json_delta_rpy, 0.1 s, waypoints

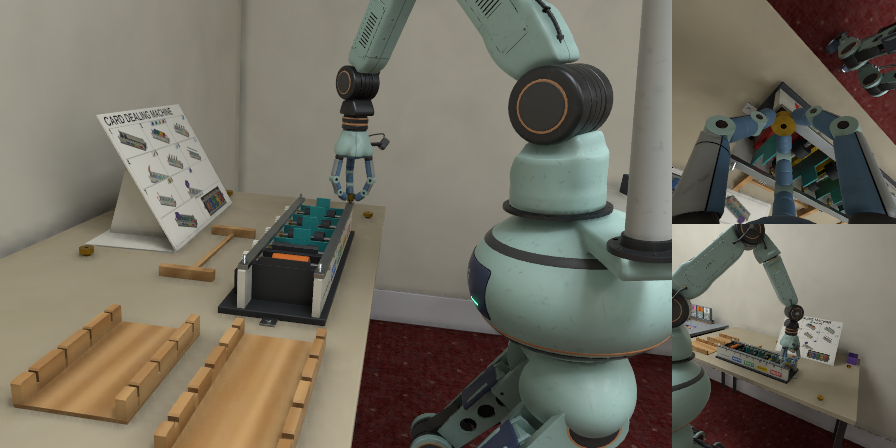R 311 -309 105, -2 -1 -100, -20 98 -1, 20, tips 0 -18 146, 16 9 146, -16 9 145. Base. Camera 222 853 368, 10 -96 -28, -99 -12 7

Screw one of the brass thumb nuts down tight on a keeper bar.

{"arm": {"position": {"x": -0.4, "y": -1.0, "z": -4.2}, "rotation": {"roll": -0.3, "pitch": -0.2, "yaw": -0.9}, "grip": 0.04, "thumb": {"thumb_x": 0.0, "thumb_y": 13.3, "thumb_z": -6.1}, "index": {"index_x": -14.9, "index_y": -11.0, "index_z": -8.1}, "middle": {"middle_x": 13.6, "middle_y": -9.2, "middle_z": -7.5}}, "base": {"forward": 0.0, "left": -0.2, "turn_left": 0.0}}
